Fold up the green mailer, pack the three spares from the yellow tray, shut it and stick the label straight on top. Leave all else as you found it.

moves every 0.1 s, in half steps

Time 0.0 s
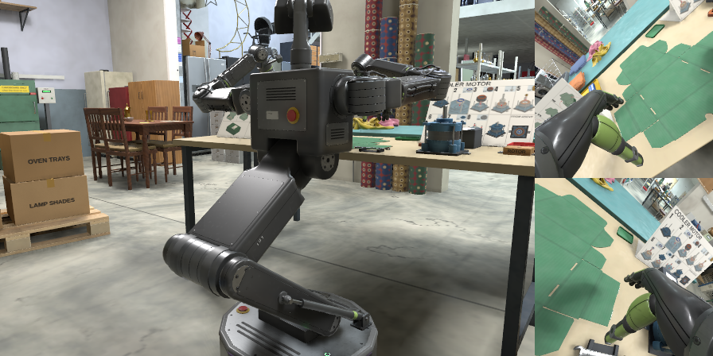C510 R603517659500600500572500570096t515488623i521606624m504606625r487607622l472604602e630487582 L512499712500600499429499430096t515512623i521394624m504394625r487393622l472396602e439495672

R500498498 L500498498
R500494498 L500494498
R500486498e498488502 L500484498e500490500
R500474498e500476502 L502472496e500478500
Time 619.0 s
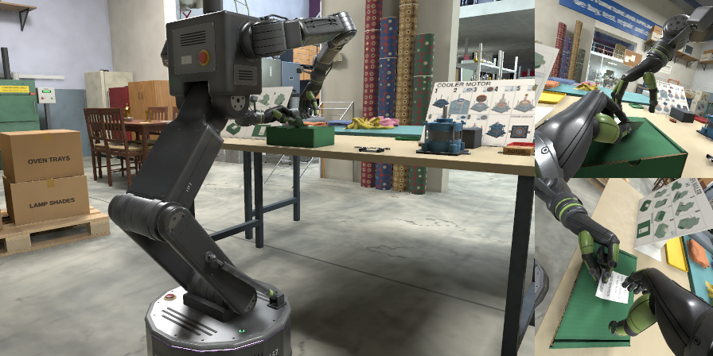C510 R545514700511598482449522583070t515505624i521589625m504590625r488590621l472592608e562438619 L529519698588541476456551426000t516459624i517447625m506456565r490458558l478459552e411482713

hold
R502496496 L500496496
hold
hold
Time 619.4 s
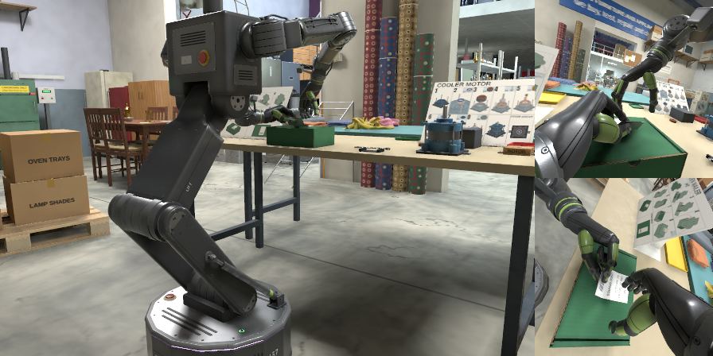C510 R545513700511598482449521583070t515505624i521589625m504590625r488590621l472592608e563438618 L529518697588541476456551426000t516459624i517447625m506456565r490458558l478459552e411481713

hold
R496516500
R494534502
R494536502
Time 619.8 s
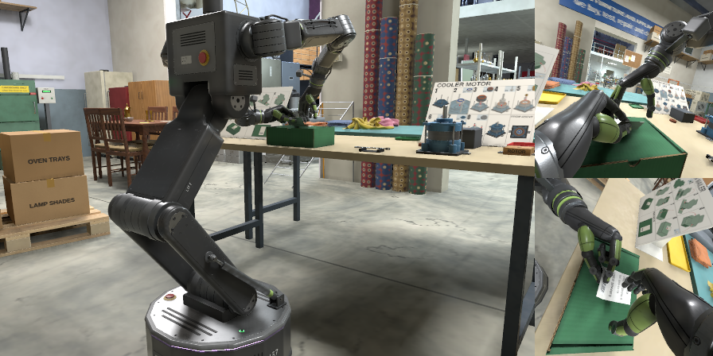C510 R544517700511598482449521583070t515505624i521589625m504590625r488590621l472592608e562440619 L529518697588541476456551426000t516459624i517447625m506456565r490458558l478459552e411481713

R498528500
R500522498
R500520496
R500518494
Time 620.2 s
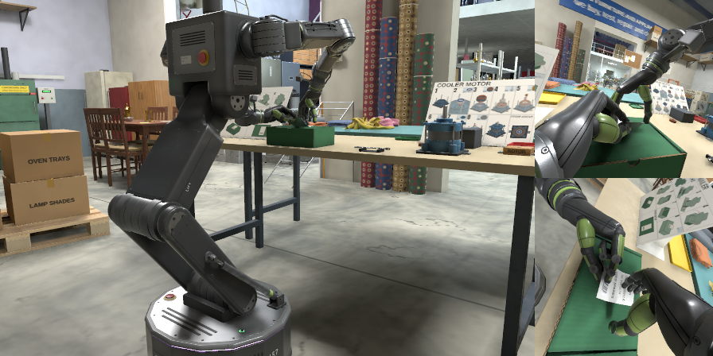C510 R544521701511598483449520584068t515505624i521587625m504588625r488590621l472592608e562443620 L529518697588541476456551426000t515459624i517447625m506456565r490458558l478459552e411481713

R502516494i500502500
Ri500503500m500502501
Ri500504500m500503501
R501516492496500498500 Lt501497499i500503499
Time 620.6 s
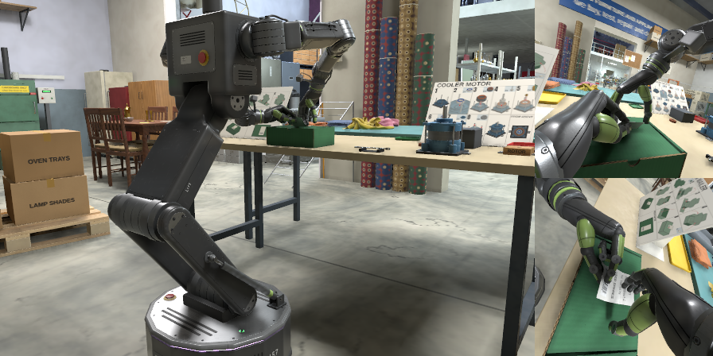C510 R544522701511598484448519584068t515505624i521587625m504587625r488590621l472592608e562444620 L529518697588541476456551426000t515459624i517447625m506456565r490458558l478459552e411482713

Ri500505500m500504501 Lt500499500i500501500
Lt500501500i500499500
Ri500506500m500505501 Lt500503500i500497500
Lt501506500i500495500
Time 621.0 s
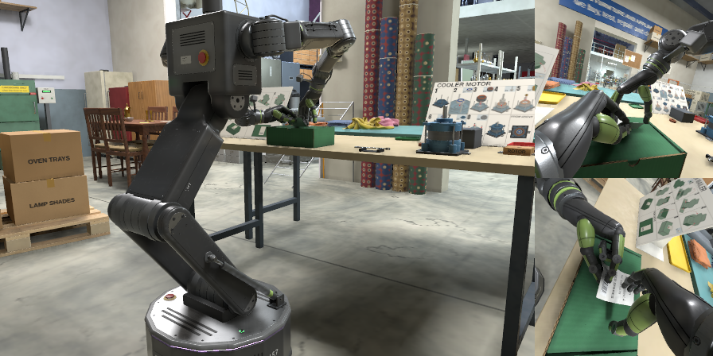C510 R544522701510598485448519584069t515505624i521587625m504588625r488590621l472592608e563444620 L529518697588541476456551426000t515460624i517445625m506456565r490458558l478459552e411482713

Ri500506500 Lt501513500i499490500m500500502r500502503l500501503
Ri500506500m500505501 Lt501514500m500499504r500503504
R500516494i500507500 Lt501513500i499494500m500500504r500501506
Rm500506501 L500498496t502509500m500500504l500500502
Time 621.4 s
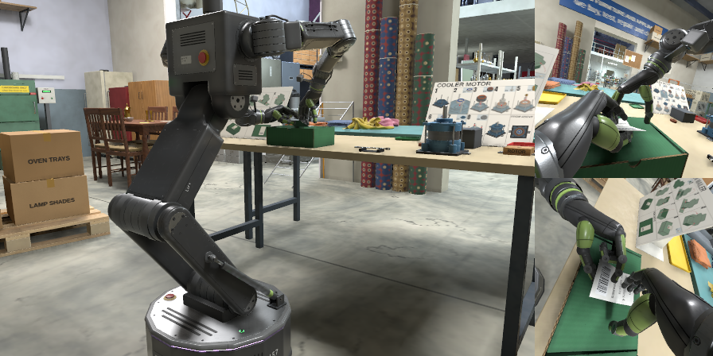C510 R544522701510598484448519584069t515505624i521587626m504588625r488590621l472592608e563444620 L529519698588541476456551426012t513473623i516436625m506456569r490460563l478460555e411482713

Lt502507501r500499503
R500516494i499508499m499506501 Lt503505501m500500502r500500502l500500502
Lt504504501m500500502r500500502
Rm499506501 Lt505502501l500500502
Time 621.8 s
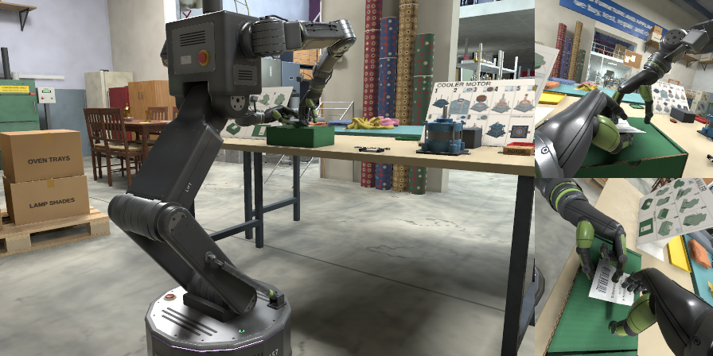C510 R544521701510598484448519583069t515505624i521588625m504588625r488590621l472592608e563444620 L529519698588541477456551426015t513475624i516435625m507456572r490460566l478460557e411482713

Ri499508499m499507501 Lm500500502
Lt505501501
Lt504501501l501500501
L500498496t500497500l501501501
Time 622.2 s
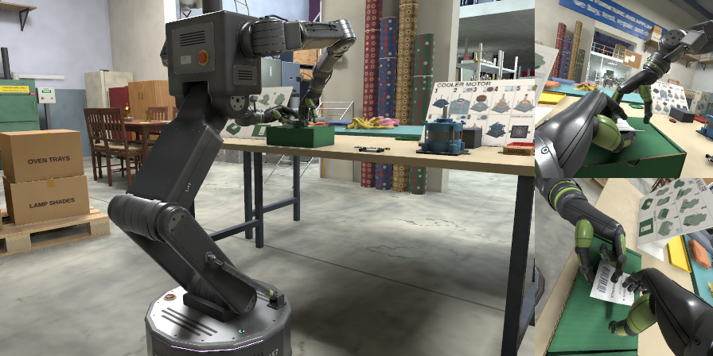C510 R544521701510598485448519583070t515505624i520590625m504589625r488590621l472592608e563444620 L529518697588541476456551426015t518476625i515435625m507456574r490460566l479460559e411482713

Ri500507500m500507502 L491498491t498496500
L483498481t497497500
Ri501507500 L478498476
Ri501506499m500508501 L478498476
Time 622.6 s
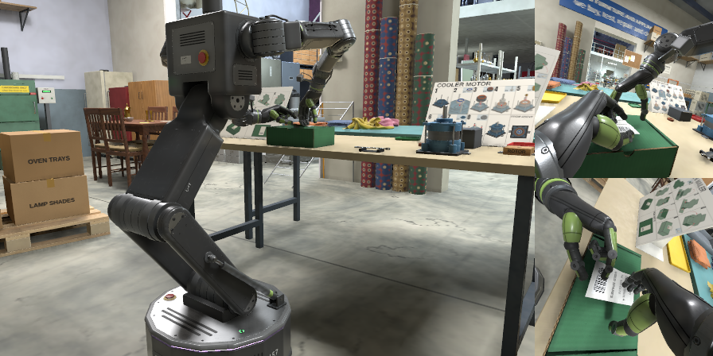C510 R544521701510598485448519584071t515505624i521591626m504589626r488590621l472592608e563444620 L525518693588541476456551426012t515472625i515435625m507456574r490460566l479461559e409482712

L474496480
L467490487
Ri500504499 L444480500
Ri500503500 L423470518
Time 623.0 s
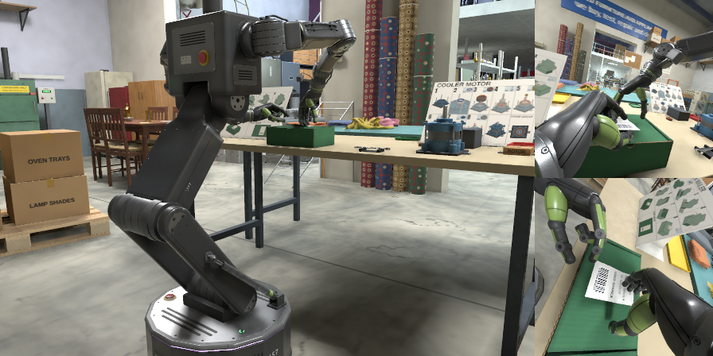C510 R544521701510598485448518584071t515505624i521592625m504588625r488590621l472592608e563444620 L515515692588541476456551426012t515472625i515435625m507456574r490460566l479461559e401480712

Rm499509501 L417464537e407446491
Ri500502500 L422460550e413442485
Ri500501500 L428460558
L431460562
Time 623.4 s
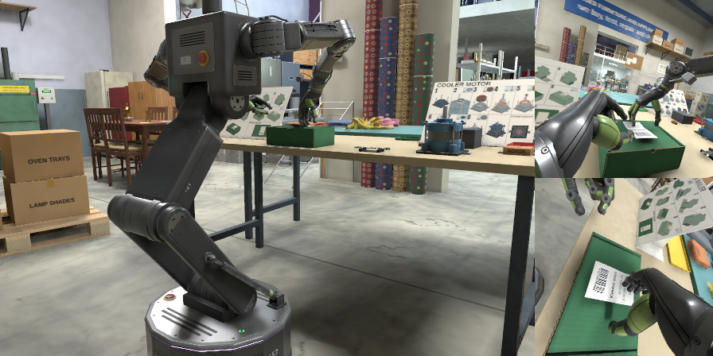C510 R544521701510598485449519584071t515505624i521592625m504588625r488590621l472592608e563444620 L498507703588541476456551426012t515472625i515435625m507456574r490460566l479461559e381469708

Ri501500500 L429460564
Rm499510501 L434464559500500498500
Ri500499500 L461478535
L489492511
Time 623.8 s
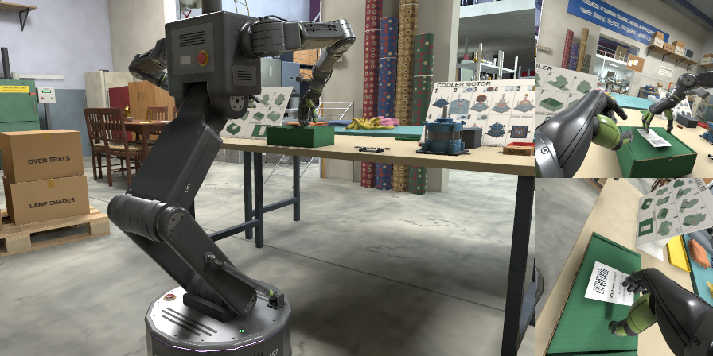C510 R544521701511598485449519584071t515505624i521592625m504588625r488590621l472592608e563444620 L486501713588541476456551426012t515472625i515435625m507456574r490460566l479461559e368461701

Ri501498500m500511501
hold
hold
Ri500497500
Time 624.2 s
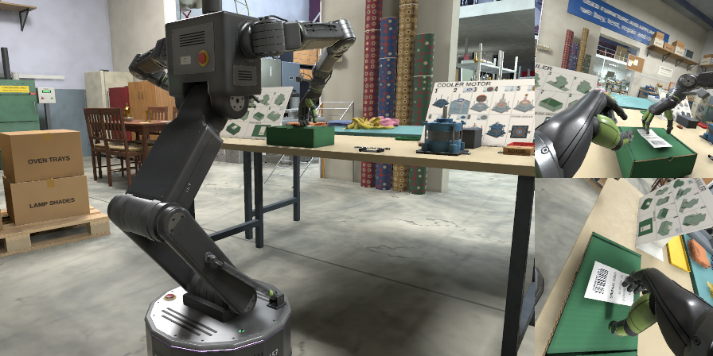C510 R544521701511598485449519584070t515505624i521591625m504588625r488590621l472592608e563444620 L487501713588541476456551426012t515472625i515435625m507456574r490460566l479461559e368461701

Rm499512500
Ri500497501 L504500498
Rm500513501
Rm500512501 L502500500
hold
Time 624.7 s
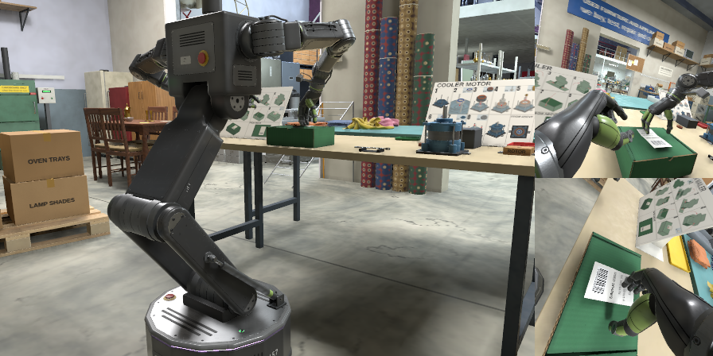C510 R544521701511598485449519584071t515505624i521589626m504590625r488590621l472592608e563444620 L487501713588541476456551426012t515472625i515435625m507456574r490460566l479461559e368461701

hold
R499496492m500510501e493488509
R497478488
R480470475m500506501
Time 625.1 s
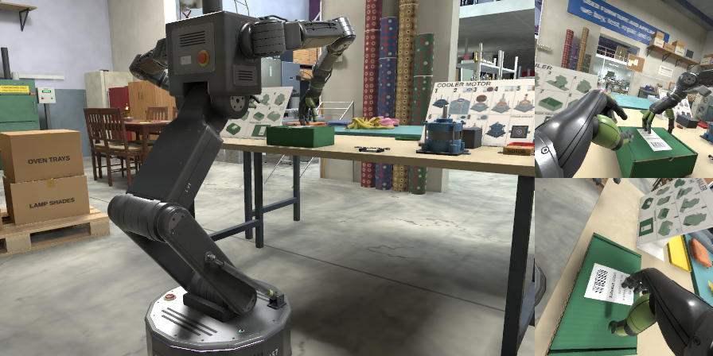C510 R544520700511598483449520583075t515505624i521588626m504599626r488590621l472592608e562442619 L487502714588541476456551426012t515472625i515435625m507456574r490460566l479461559e368461701

R469476460i500501500m500493500
R473496464m500490499
R484518477
R493526490
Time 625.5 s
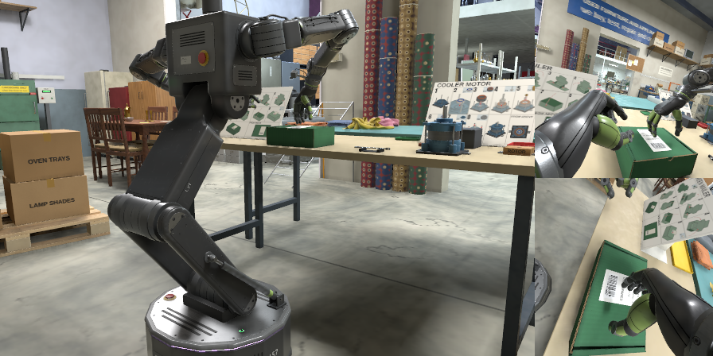C510 R538519694511598483449521583071t515504624i521589626m504591625r488590621l472592608e564437616 L487501713588541476457551426012t515472625i515435625m507456574r490460566l479461559e368461701

R500524496m500499500e496508506
R500500496m500499500
R497478490
R482472475
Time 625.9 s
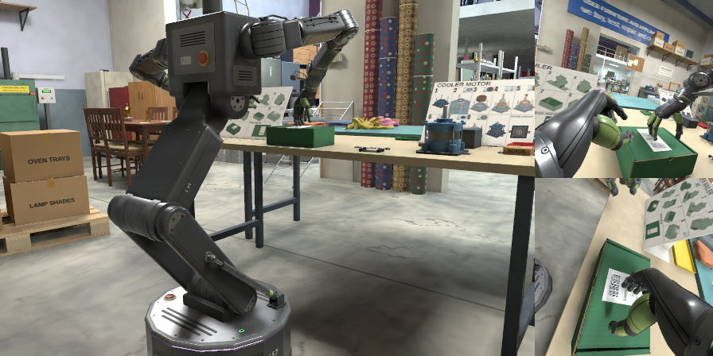C510 R538520693511598482449521583070t515504624i521589626m504589625r488590621l472592608e564437616 L487501713588541476456551426012t515472625i515435625m507456574r490460566l479461559e368461701

R469478460
R473500466
R486520481
R495530490e497510510
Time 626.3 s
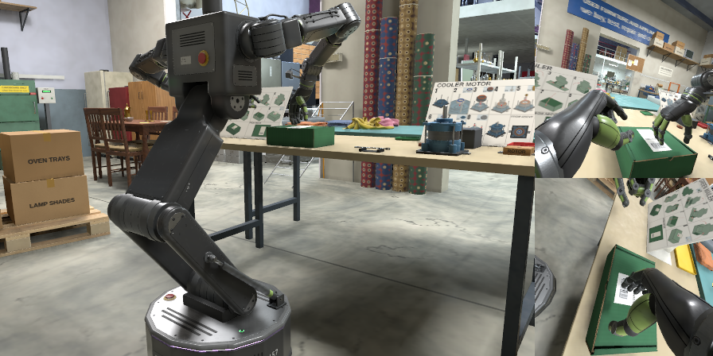C510 R533519688512598482449521583070t515504624i521589626m504589625r488590621l472592608e565433614 L487501713588541476456551426012t515472625i515435625m507456574r490460566l479461559e368461701

R500530496
R500516498
R502514494i499503499
Ri499504499
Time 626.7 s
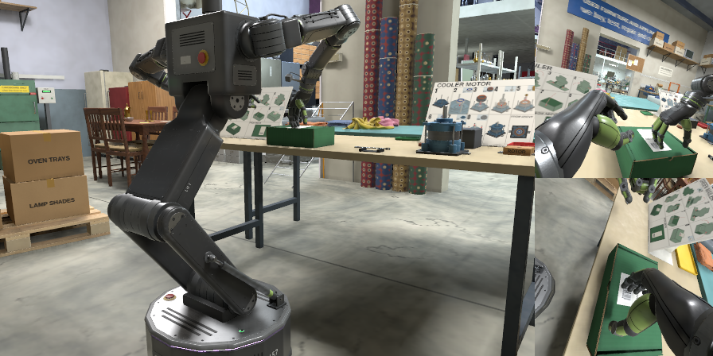C510 R532522688511598484448519583068t515504624i521586626m504588625r488590621l472592608e565434614 L487501713588541476456551426012t515472625i515435625m507456574r490460566l479461559e368461701

Ri499505500m501502501
Ri499505500m501503501
Ri499506500
R504508494t500495500i499511499m501508501r500504500l500503499
R508490493t500484499i499521498m501522500r500516500l499512494
